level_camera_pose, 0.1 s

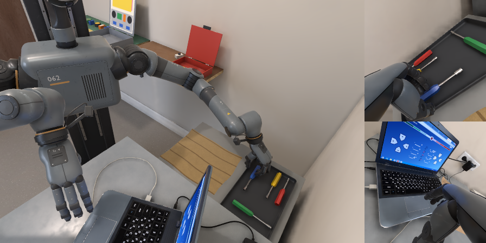R -223 487 292, 0 100 0, 47 0 -88, 96, tips 17 -13 122, 29 106 123, 6 107 125, -18 107 121. L 346 715 552, -9 99 7, -78 -11 62, 29, tips 17 -24 123, 26 -70 125, 6 -69 124, -13 -40 67. Base. Camera 753, 4 65 76, 100 -6 0
R444622323500600500547500412096t500500500i500500500m500500500r500500500 L587679388491599507422489562029t500500500i500500500m500500500r500500500 B500500500

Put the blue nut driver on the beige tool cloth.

L588680387491599507422489561031i500498500m500499500
